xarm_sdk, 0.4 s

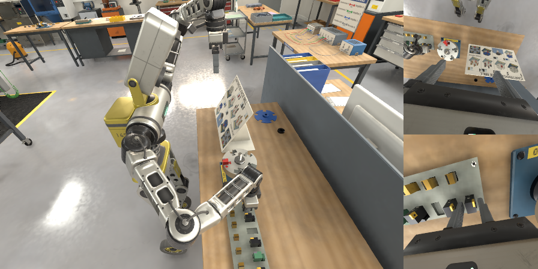R 441 -259 924, 0 0 -100, -9 100 0, 33. L 329 90 1393, 0 0 -100, 0 100 0, 110. Base. Camera 325 -647 1688, -8 74 -67, 100 4 -7
right.set_servo_cartesian([440.8, -259.2, 923.7, 179.9, -0.1, -175.0])
right.set_gripper_position(252)
left.set_servo_cartesian([329.3, 89.6, 1393.0, -179.9, 0.0, -180.0])
left.set_gripper_position(850)
base.move(0.0, 0.0, 0.0)

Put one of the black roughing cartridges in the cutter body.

right.set_servo_cartesian([441.2, -258.6, 927.7, 179.9, -0.2, -175.1])
right.set_gripper_position(0)
left.set_servo_cartesian([329.0, 89.6, 1393.1, -179.9, 0.0, -180.0])
base.move(-0.1, 0.0, 0.0)
